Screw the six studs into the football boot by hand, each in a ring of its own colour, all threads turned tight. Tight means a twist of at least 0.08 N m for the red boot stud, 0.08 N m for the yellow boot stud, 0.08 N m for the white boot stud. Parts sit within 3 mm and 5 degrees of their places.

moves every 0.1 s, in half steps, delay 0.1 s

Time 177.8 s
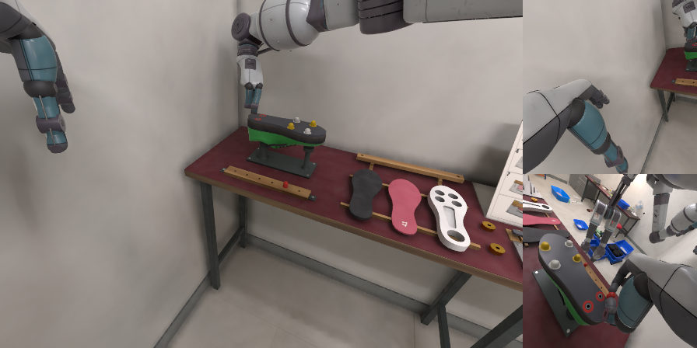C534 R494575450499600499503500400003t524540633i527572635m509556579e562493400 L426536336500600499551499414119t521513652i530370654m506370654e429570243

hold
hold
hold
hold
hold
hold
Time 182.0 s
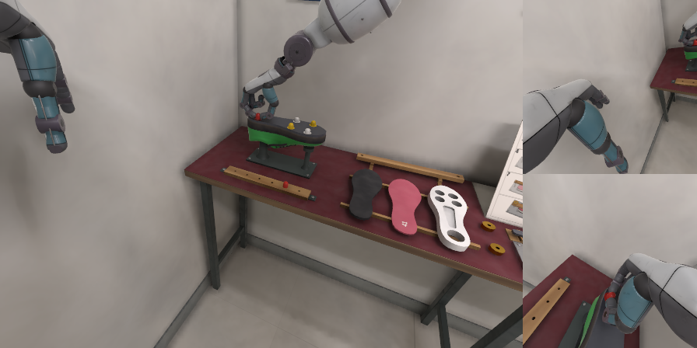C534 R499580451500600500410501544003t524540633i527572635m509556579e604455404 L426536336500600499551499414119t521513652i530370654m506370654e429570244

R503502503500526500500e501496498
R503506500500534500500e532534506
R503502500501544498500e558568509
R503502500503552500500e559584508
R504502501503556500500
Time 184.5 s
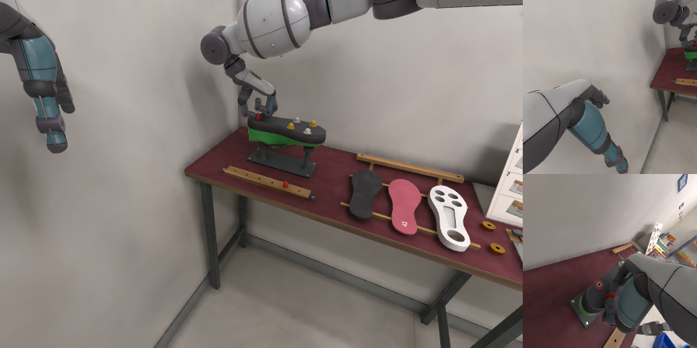C534 R499580449500600500599500512005t524540634i527574636m509556579e567486402 L426536336501600499551499414119t521513652i530370654m506370654e429570244

R507502501499380502500t500498500i500501500
R505500504499378502500t500497500i500503500e596448513
R503502505499378502500t500497500
R500500506499378502500i500501500e608462505
R502500504499378502500t500501500i499502500m500499505e612470500
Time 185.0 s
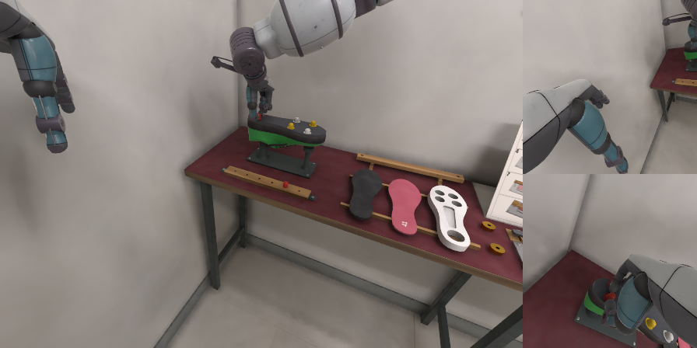C534 R500580450501600499536500593009t524536634i527576635m509556579e588473406 L426536336501600500551499414119t521513652i530370654m506370654e429570243

R499498504499382504500t500502500m500500507e605476497
R499498504499388504500m500500507
R499498504497406503500t500502500m500500507e566486493
R499498504497426503500m500499506
R496498505496438505500m500499505e515476494
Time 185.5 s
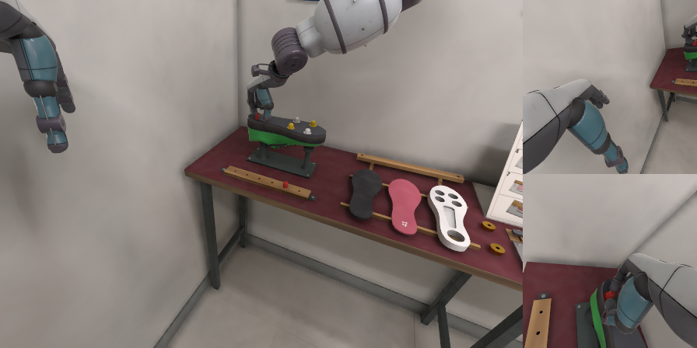C534 R500580450502600500445501583008t524538634i526578636m509555588e610467405 L426536336500600500551499414119t521513652i530370654m506370654e429570244

R497502503497442503500e488458495
R496498502497448503500m500500502
R497498503499458502500
R497500503499466502500e504508501
R497500503499468502500e530546505
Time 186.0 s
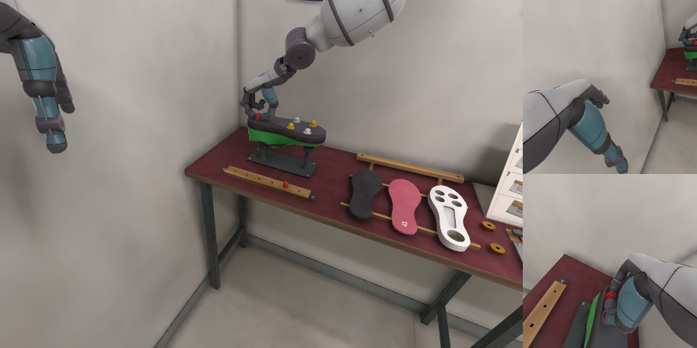C534 R499580450501600500414501550007t524539634i526578636m509554593e608459404 L426536336501600499551499414119t521513652i530370654m506370654e429570243

R500500503499466502500e546574505
R499500502499466502500e546584502
R499498502499466502500
R498500499499460502500e527590496
R497500497500448500500e518606494
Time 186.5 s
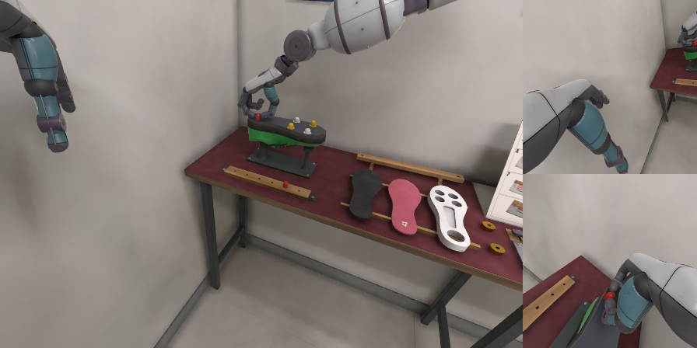C534 R499580451501600500403501523007t524539634i526578636m509554593e617474404 L426536336500600499551499414119t521513652i530370654m506370654e429570244

R498502499500440500500e500606494
R498504499499438502500
R497502500499430502500
R494500498500418500500
R494504495498408499500e395526506
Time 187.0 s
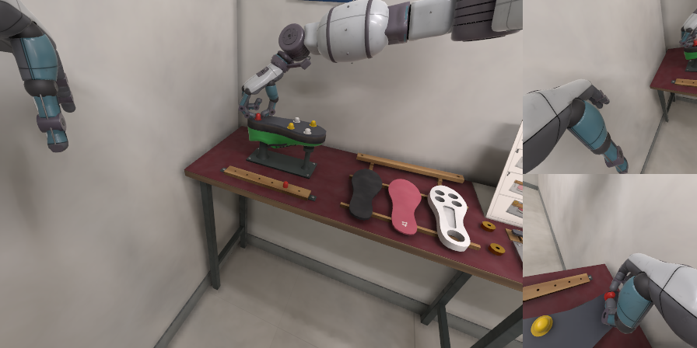C534 R498580451500600500405500468007t524539634i526578636m509554593e615496403 L426536336500600499551499414119t521513652i530370654m506370654e429570244

R493502496500396497500e367512503
R494500498500384497500e342504498
R495500496500378497500
R498502496501378496500t500501500i500498500e333494477
R497498497504378495500t500500499i501495500
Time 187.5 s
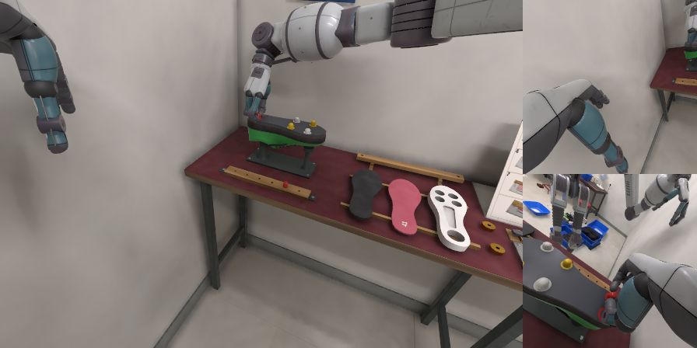C534 R498581449498600500473499404007t524539634i526578636m509554593e583501403 L426537336500600499551499414119t521513652i530370654m506370654e429570244

R498494499504382495500i501495500
R501500498501420493500t500502499i500498499
R500500500502466494500t500505499i500498498m500500498
Rt501508498i501496498m500499496
R503500503504504495500i501496498e496490502
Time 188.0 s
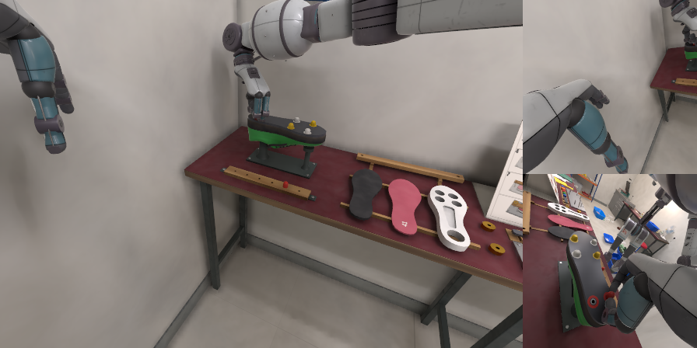C534 R498581448498600499540500408004t524540633i527574635m509554592e560500398 L426536336501600499551499414119t521513652i530370654m506370654e429570243

R500500503503542497500t501507498i501496498m500500496e518498507
R499500504503588497500m500500496
R502502504501618498500m500500496e613510527
R502502504501624498500m500500496
R503500503502624501500m500500496e667500523
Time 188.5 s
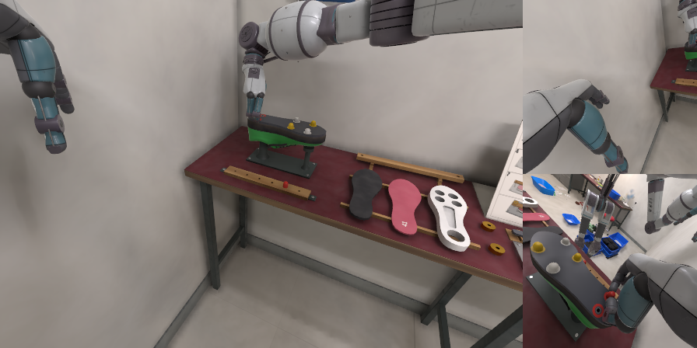C534 R497581449501600501480501402002t523541633i527573634m509553585e571500401 L426536336501600500551499414119t521513652i530370654m506370654e429570243

R503500503502624501500m500500496
R503498503500616503500e658488505
R504498501502604504500m500501497
R503498500502592504500
R503498500502580504500e580464495
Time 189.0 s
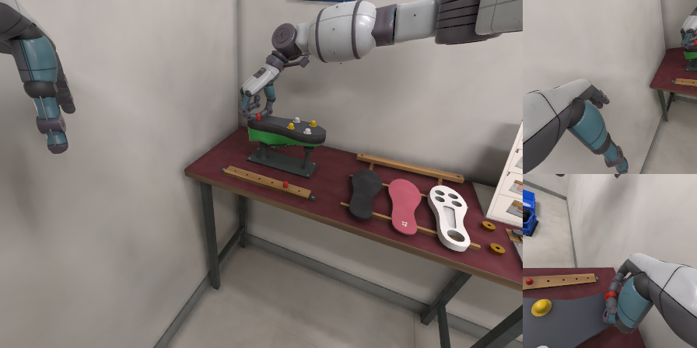C534 R498581451502600500407502464002t523541633i527573634m509554580e607498404 L426536336501600499551499414119t521513652i530370654m506370654e429570243

R501500498502572504500t503506498m500501499
R501498498503568503500e538442498
R501500498502562501500e520432501
R501500498502554501500
R501500498502548501500
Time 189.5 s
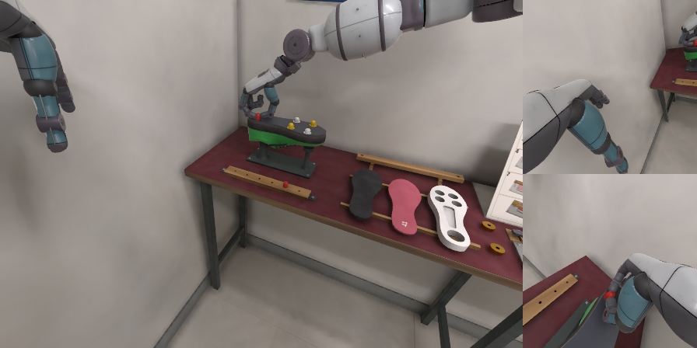C534 R499580451501600499403501523002t524542633i527574634m509555579e620486403 L426536336500600499551499414119t521513652i530370654m506370654e429570243

R501500498502546501500e506474500
R501500498503548500500
R503500500503550500500
R500500500503554500500
R500500500503560500500
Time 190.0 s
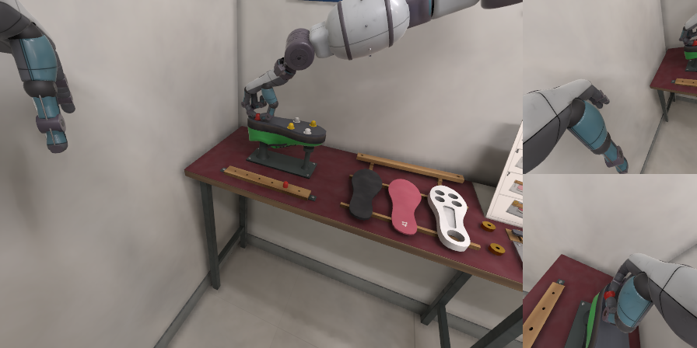C534 R499580451501600499421501561002t524542633i527574634m509555579e621479404 L426536336501600499551499414119t521513652i530370654m506370654e429570243

R500500500503562500500
R500500500503570500500
R501500498501586498500e452518507
R500502497501600498500
R498500496501612498500e406518509
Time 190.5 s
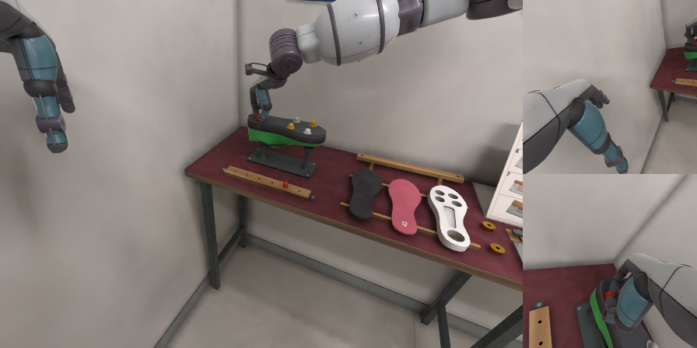C534 R500580450500600498474502597002t524542633i527573634m509555579e617485404 L426536336500600499551499414119t521513652i530370654m506370654e429570244

R498502496503620497500
R497500497503622497500e378528502
R496500499503622497500
R496500499501624496500e378538489
R496500499500624494500t502507497i500496499
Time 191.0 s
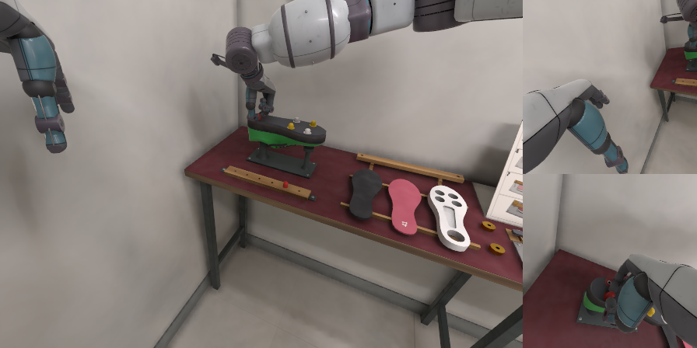C534 R500581449497600499571502570002t524541633i527573634m509555579e592492405 L426536336500600499551499414119t521513652i530370654m506370654e429570243

R494500500500622494500e388520481
R494500500501614496500t503507497e395484482
R496498502501576496500e429472488
hold
R502500504500506500500
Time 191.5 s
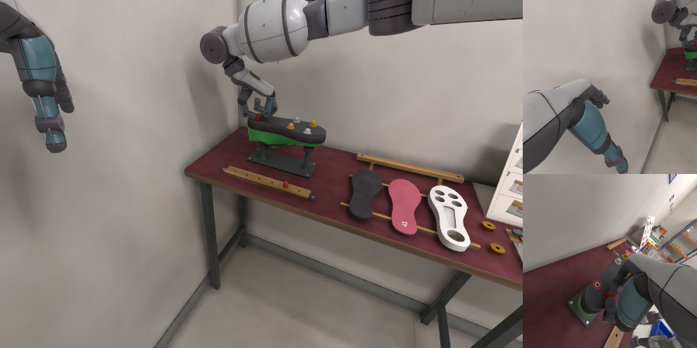C534 R499581448500600500600500490002t524542633i527573635m509555579e568495401 L426536336500600499551499414119t521513652i530370654m506370654e429570244

R502498504
R502500504500500500500
Rt502505498i501497499
R502498504t500502499i500499499
R502496504500492500500t500499500i500501500e499478502
